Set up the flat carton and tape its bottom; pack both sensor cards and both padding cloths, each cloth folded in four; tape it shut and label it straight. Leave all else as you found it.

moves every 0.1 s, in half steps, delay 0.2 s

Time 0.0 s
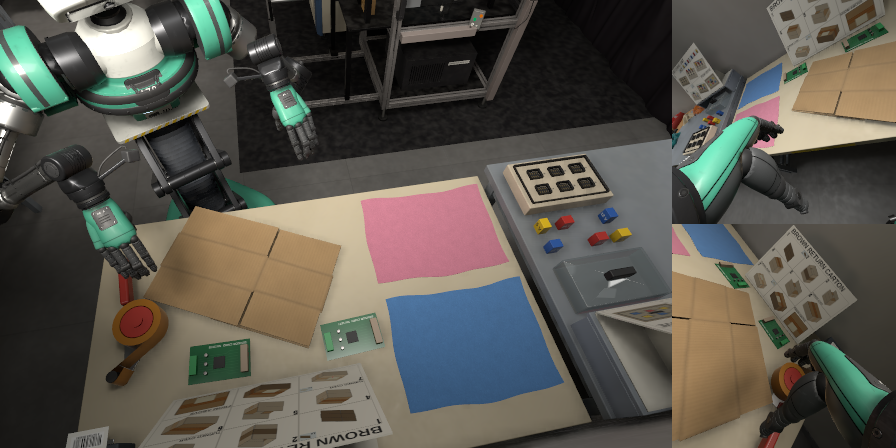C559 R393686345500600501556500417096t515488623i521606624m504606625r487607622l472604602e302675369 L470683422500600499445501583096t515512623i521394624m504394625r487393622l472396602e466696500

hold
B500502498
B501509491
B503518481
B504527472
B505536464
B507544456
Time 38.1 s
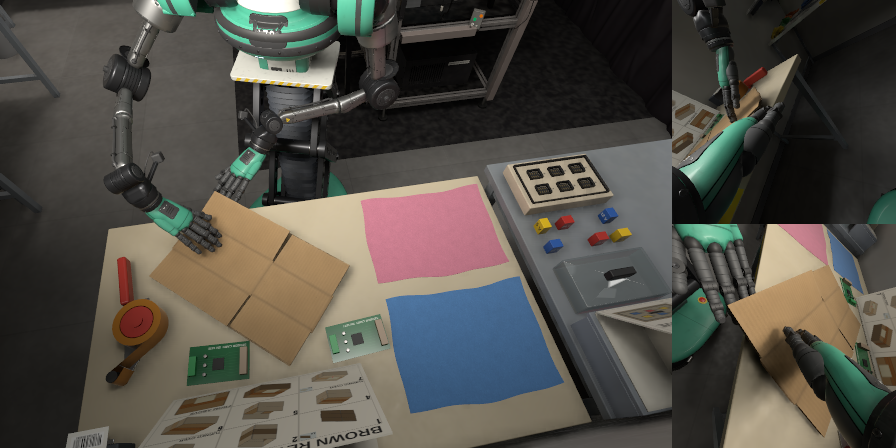C559 R398722376479598500594520473030t556604574i527644596m503655600r482645597l461621588e362664458 L430730420488599488565517574028t556396574i527356597m505349605r483354597l461379588e531685475

R498526509501496517500m507484515 Lr498493490
R496524510502496515500i499499502m507484516 L498488496r499493490
R496524510m507483516 L498488496
R496526507507498517500m507483516 L497488495
Ri500499501 L497488495r499490486
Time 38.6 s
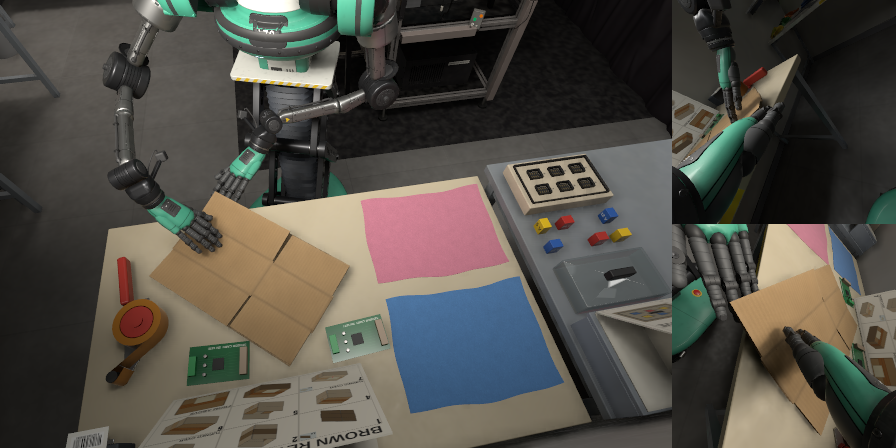C559 R398722376477597495594520472031t556604574i527645596m504655600r482645597l461621588e361665461 L429730420488599488565516574028t556396574i527356597m505349605r482358601l461379588e531685474

R496526510507498517500 L497486495r499489485
Rm507483516 L498484493r499487483
R495528509508498518500i500498502 L497484492r498486482
Rm507482516 L497482492r498486481
R496528510508496518500i500497503m507482516 L497480492r498486480
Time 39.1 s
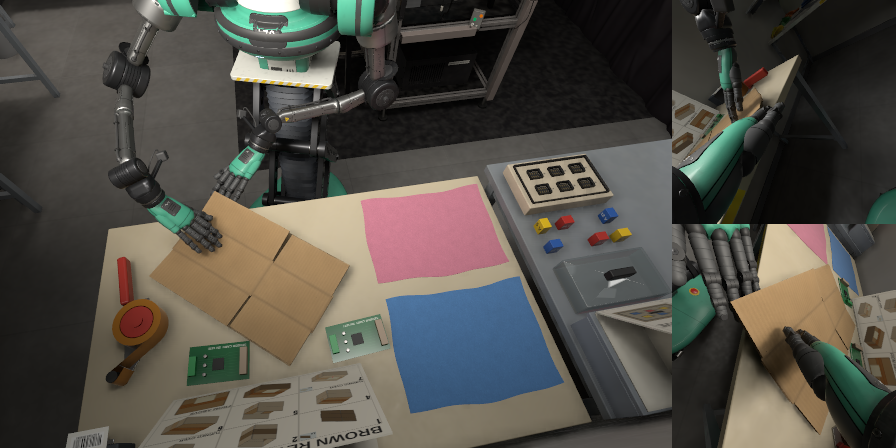C559 R398722376477597493594520471031t556604574i527645596m504654601r482645597l461621588e361665462 L429729419488599489565516574028t556396574i527356597m505349605r483359602l461379588e530685474

R496530510507496519500 L495480490r498485479
R496530510i500497504m508482516l500499501 L495478490r498484477
Rm508482516l499502497 L494478489r497485478l500501501
Ri501497504m508481516 L495478488r498487479l499498497
Ri502496504 L496478489r498488481
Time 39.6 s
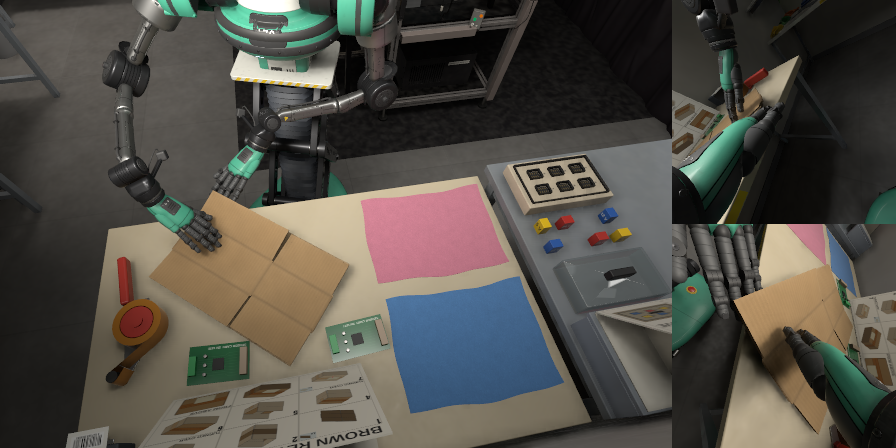C559 R398721376478597491594519471030t556604574i526645595m503654601r482645597l461620589e360665462 L429727419489599489565515574028t556396574i527356597m505349605r483356599l461379588e530685474

R496534510510498522500m509481516 L496478489r498487479
Rm509481517 Lr498490484
Ri502496505m509480517 Lr498487478
Ri503496505
Ri503495506 Lr498487478
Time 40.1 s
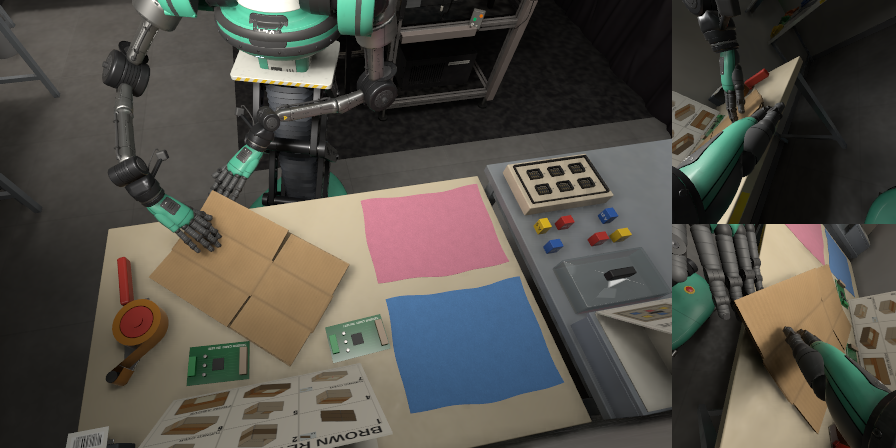C559 R398721375478597490594518470030t556604574i526644595m503654601r482645597l460621588e360665463 L429726419489599490565515574028t556396574i527356597m505349605r482357600l460379588e529685473

Rm509480518 Lr498488479
Lr498488480
Ri503495506m509480518 Lr498489481
Lr498490482
Lr498490483l500498497
Ri503495505 Lr498488481e513498482
Rm509481516 Le524496454
Rm512482515 Lm499497496r496484480e528494437
